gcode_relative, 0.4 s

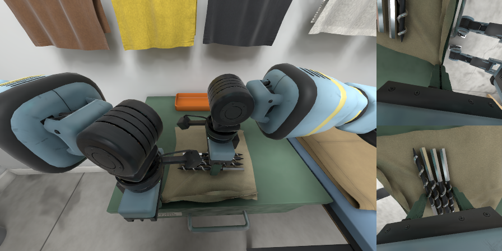R 433 -72 818, 0 0 -100, 100 -2 0, 64. L 324 72 827, -8 -2 -100, -100 -1 8, 2. Base. Head 0 45. Camera 242 0 1152, 71 0 -71, 0 -100 0

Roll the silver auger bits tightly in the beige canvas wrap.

T1 G91 G1 X-2.3 Y-1.3 Z0.1 A0.0 B0.4 C-0.6 S64.0
T2 G91 G1 X0.0 Y0.0 Z0.0 A0.0 B0.0 C0.0 S0.0
